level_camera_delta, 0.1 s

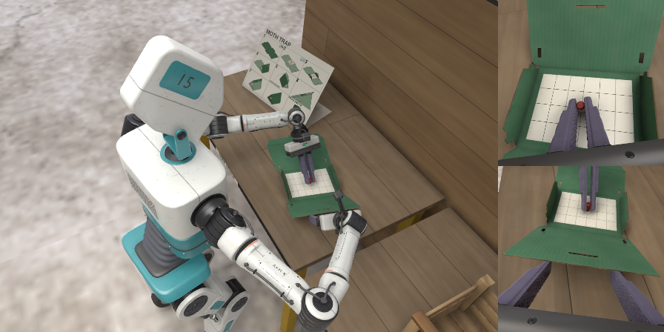R 265 1212 810, -11 78 62, 99 0 17, 100. L 231 1263 1016, 24 82 -52, -91 1 -41, 13. Base. Camera 1284, -1 76 65, 100 1 0

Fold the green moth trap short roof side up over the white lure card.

R495475534506500501500 L499514501501500501495 B500500500
